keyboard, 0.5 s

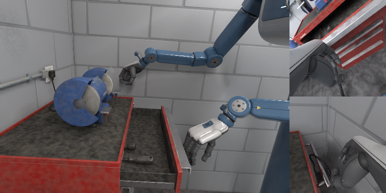R -129 285 1220, -31 91 -28, -67 1 75, 17, tips 24 40 155, 24 94 156, 9 62 106, -14 57 94, -30 56 84. L 258 459 667, 1 100 0, 100 -1 1, 39, tips 21 -36 177, 30 -97 178, 6 -95 177, -18 -98 173, -39 -101 155. Camera 1315, 2 28 96, 100 -6 0

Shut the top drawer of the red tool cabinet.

L> a80 z2 middle 0 -2 0
